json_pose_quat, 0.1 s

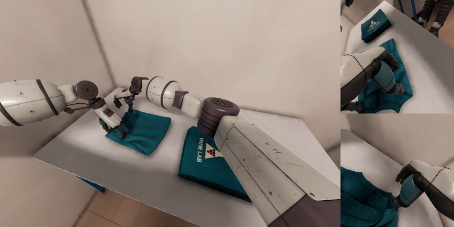R 782 419 51, 3 20 -98, 15 97 20, 61, tips 21 17 153, 30 98 155, 6 98 154. L 566 374 55, 2 19 -98, 16 97 19, 66, tips 21 -15 153, 30 -101 155, 6 -101 155. Base. Head 9 43. Camera 229 12 560, 72 11 -68, 15 -99 0
{"right": {"position": [0.782, 0.419, 0.051], "rotation": [0.009, 0.078, 0.992, 0.100], "gripper": 0.061, "thumb": [0.021, 0.017, 0.153], "index": [0.030, 0.098, 0.155], "middle": [0.006, 0.098, 0.154]}, "left": {"position": [0.566, 0.374, 0.055], "rotation": [0.004, 0.081, 0.992, 0.095], "gripper": 0.066, "thumb": [0.021, -0.015, 0.153], "index": [0.030, -0.101, 0.155], "middle": [0.006, -0.101, 0.155]}, "base": [0.000, 0.000, 0.000], "head": [0.149, 0.750]}

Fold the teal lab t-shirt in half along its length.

{"right": {"gripper": 0.060, "thumb": [0.022, 0.017, 0.153]}, "left": {"position": [0.568, 0.383, 0.058], "rotation": [0.007, 0.080, 0.990, 0.119], "index": [0.030, -0.102, 0.155]}, "head": [0.148, 0.751]}
